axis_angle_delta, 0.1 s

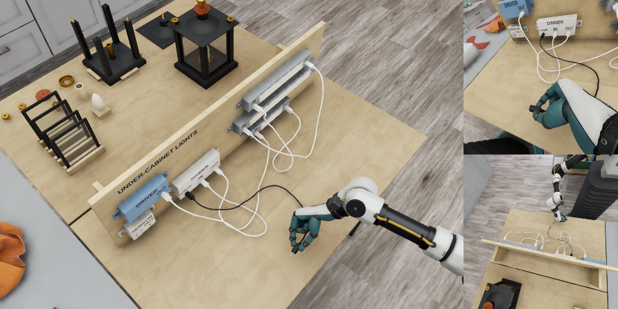R 382 -309 65, -24 68 -69, 96 6 -27, 2, tips 16 33 124, 16 56 125, 6 45 63, -10 42 56, -22 41 51. Base. Camera 238 96 1058, 39 -41 -82, -73 -69 0

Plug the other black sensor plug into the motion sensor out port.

position: 0.2 0.9 1.3; rotation: -0.04 0.67 -0.74 17.4; gripper: 0.0; thumb: 0.1 1.4 -0.4; index: 0.2 -1.4 -0.5; middle: 0.0 0.0 0.0; ring: -0.1 0.1 0.0; little: 0.0 0.0 0.0
base: 0.0 0.0 0.0
